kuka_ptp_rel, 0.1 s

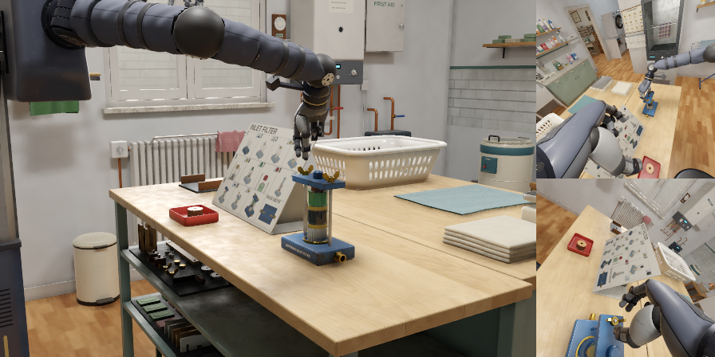R joints 68 71 -81 79 120 -59 -68, 525 -413 241, 0 0 -100, 47 88 0, 30, tips 15 23 124, 24 68 126, 6 68 126, -10 41 66, -21 39 60. L joints 95 28 -53 105 100 -85 40, 424 -7 592, -26 -23 -94, -67 75 0, 47, tips 15 -4 125, 15 -89 126, 6 -43 74, -10 -40 66, -21 -39 59. Torso joints 927. Camera -324 -1482 436, 56 81 -19, 82 -57 0

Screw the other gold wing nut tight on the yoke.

R: PTP_REL {A1 -0.09, A2 0.06, A3 0.00, A4 0.08, A5 0.02, A6 0.10, A7 -0.14}
R: GRIP(27.1)
R: SET_thumb({thumb_x 0.0, thumb_y 2.4, thumb_z -1.0})
R: SET_index({index_x -0.5, index_y -3.2, index_z -1.0})
R: SET_middle({middle_x 0.0, middle_y -3.0, middle_z -1.0})
R: SET_ring({ring_x 0.0, ring_y 0.0, ring_z -1.0})
L: GRIP(47.5)
